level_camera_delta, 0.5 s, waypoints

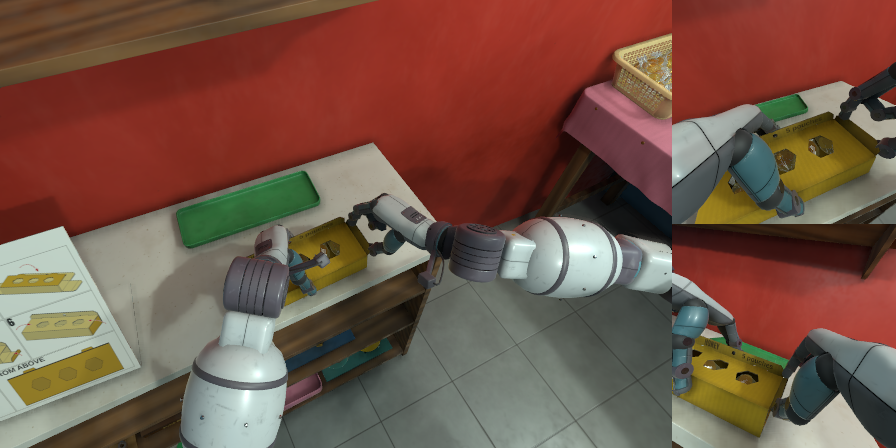R 44 718 493, -53 82 22, -45 -49 74, 24, tips 22 28 153, 22 90 155, 9 54 93. L -89 740 432, 30 94 18, 43 3 -90, 104, tips 21 3 153, 29 -130 153, 6 -113 155. Base. Camera 782, -1 81 59, 100 1 0

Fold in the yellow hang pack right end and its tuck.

R510501504494519512494t507506500i497498499m500500500 L502504500500500500485t505472501i499508502m500506500 B500500500
